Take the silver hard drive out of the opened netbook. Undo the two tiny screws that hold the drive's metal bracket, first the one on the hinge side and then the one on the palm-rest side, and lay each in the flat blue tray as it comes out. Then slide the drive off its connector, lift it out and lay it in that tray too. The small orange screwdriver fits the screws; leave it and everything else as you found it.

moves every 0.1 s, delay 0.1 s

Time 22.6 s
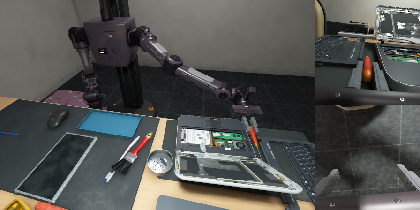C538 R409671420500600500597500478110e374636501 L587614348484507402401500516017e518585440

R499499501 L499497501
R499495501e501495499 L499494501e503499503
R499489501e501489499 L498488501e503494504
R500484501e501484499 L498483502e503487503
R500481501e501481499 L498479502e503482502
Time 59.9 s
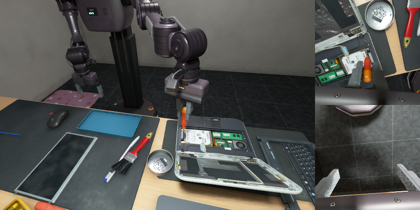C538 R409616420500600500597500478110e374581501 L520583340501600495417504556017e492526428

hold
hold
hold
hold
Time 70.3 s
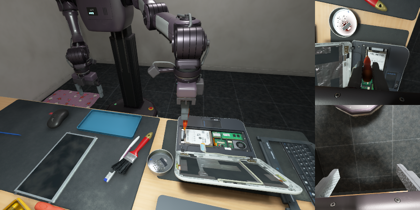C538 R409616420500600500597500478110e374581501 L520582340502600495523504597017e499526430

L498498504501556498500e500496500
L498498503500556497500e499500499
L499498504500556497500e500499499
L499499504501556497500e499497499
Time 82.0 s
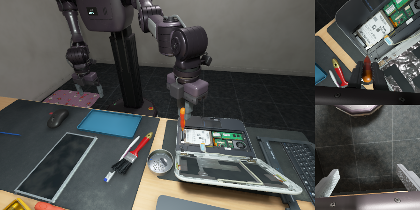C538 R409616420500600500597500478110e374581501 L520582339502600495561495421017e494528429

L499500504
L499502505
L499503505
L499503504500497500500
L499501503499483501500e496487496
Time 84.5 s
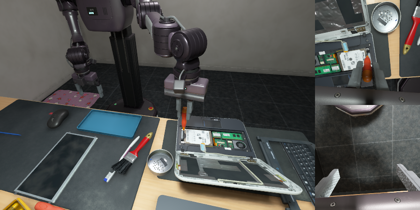C538 R409616420500600500597500478110e374581501 L520583340502600495405503531017e492525428

L498502504499449503500e500492498
L498502503500468502500
L498502503500489501500
hold
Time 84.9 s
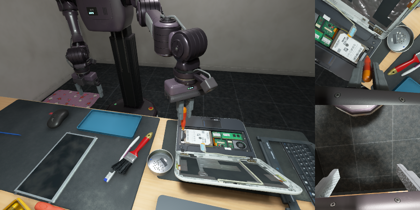C538 R409616420500600500597500478110e374580501 L520583340502600495407500463017e492522428

hold
hold
hold
L498498504
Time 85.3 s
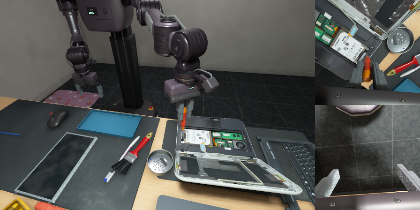C538 R409616420500600500597500478110e374581501 L520583340502600495408500462017e492522428

L498494504500504500500
L498494503500524499500
L498495504500546498500
L499498505501555497500e505519506
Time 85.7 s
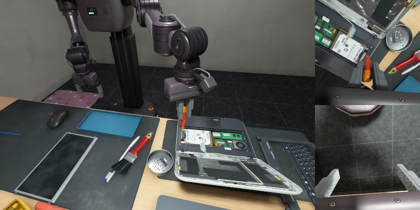C538 R409616420500600500597500478110e374581501 L520582339501600495403500477017e492524428

L499498504501556497500
L499499504501556498500
L498498504501556498500
L498498503500556498500
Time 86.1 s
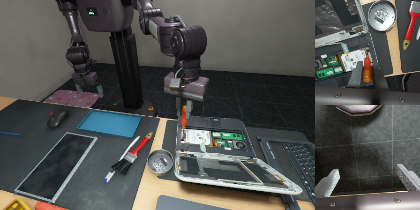C538 R409616420500600500597500478110e374581501 L520582340501600496419504558017e495531430

L499499503500556498500
L499499503501556497500e509484499
L499498503501556497500
L498498504501556498500
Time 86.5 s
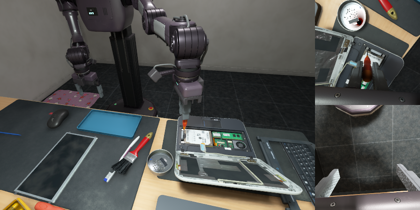C538 R409616420500600500597500478110e374581501 L520582340502600495491505599017e498530431

L498498504501557498500e504484498
L499498504501557498500e501491499
L499498504501556497500e500497500
L499498504500556497500e500498499
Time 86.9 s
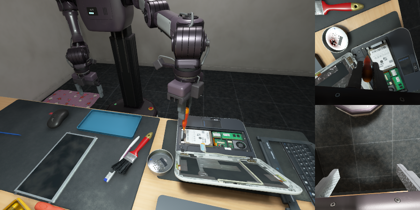C538 R409616420500600500597500478110e374581501 L520582340501600495570503571017e500524430

L499498503501556497500e499498500
L499499503501556497500e499497500
L498499503501557497500e498497499
L498498503500557497500e500498500
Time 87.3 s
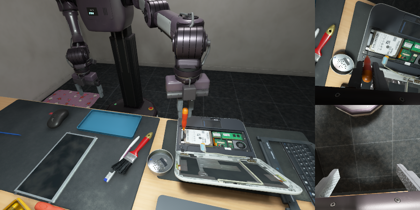C538 R409616420500600500597500478110e374581501 L520582340501600495600499494017e500524430

L498498504500557497500e500498499
L499498504501557497500e499497499
L498498503501556497500e498499499
L498498503500556497500e499500499
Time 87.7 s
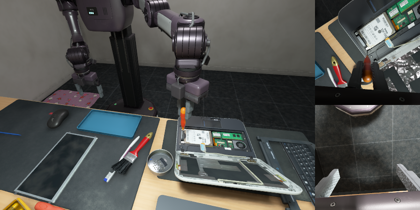C538 R409616420500600500597500478110e374581501 L520582340501600495559495420017e500524430

L498498503500557497500e499497498
L499498503501557497500e498499500
L498498503501557497500e498499500
L498499504500557497500e500499499
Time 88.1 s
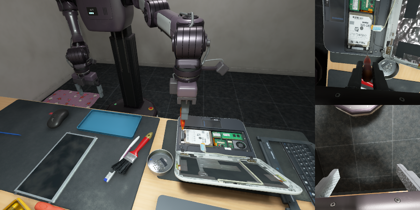C538 R409616420500600500597500478110e374581501 L520582340501600495478496403017e500524430

L498499504500557497500e500497498
L498498504501556497500e500494499
L498497503501549498500e499493499
L499498503500510500500
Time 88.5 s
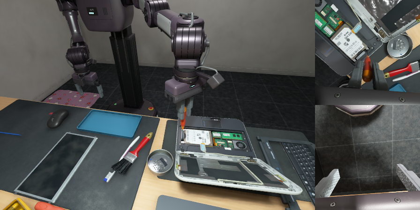C538 R409616420500600500597500478110e374581501 L520582340502600495411499454017e500523430

L498499504499468501500
L498499504499450502500
L498499504499447503500
L498498503499447503500
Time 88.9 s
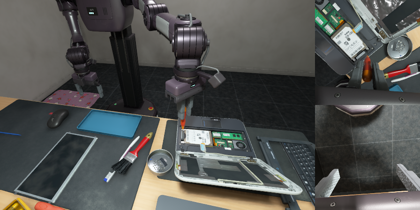C538 R409616420500600500597500478110e374581501 L520582340501600495426497433017e499528431

L499498503499447502500
L499498504500447502500
L498499504500447502500
L499498503499446502500e492489494
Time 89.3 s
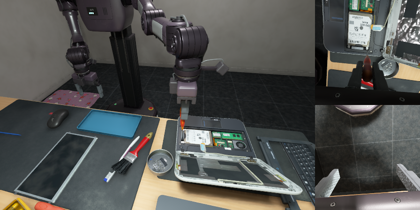C538 R409616420500600500597500478110e374581501 L520582340501600495498495400017e496532431

L499498503499450502500
L499498504500470501500
L499498504500490500500
hold
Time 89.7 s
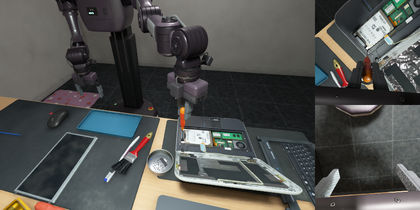C538 R409616420500600500597500478110e374581501 L520582340501600495561495421017e493528429

hold
L499499503500525499500
L499500503501545498500
L499501503500533498500
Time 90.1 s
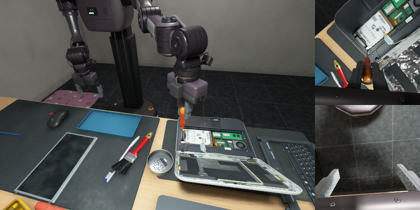C538 R409616420500600500597500478110e374581501 L520582340501600495550495413017e493530430

L499501503
L498502503500502500500
L498502503500498500500
L498501503500483501500
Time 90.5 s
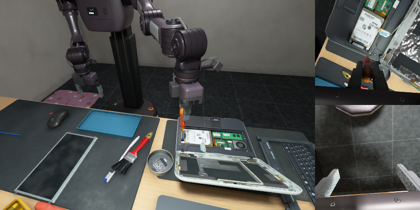C538 R409616420500600500597500478110e374581501 L520583340501600495522495403017e495531430

L499501503499467502500
L499501503499456502500e495482493
L499501503499450503500
L498501503499446503500e498487496
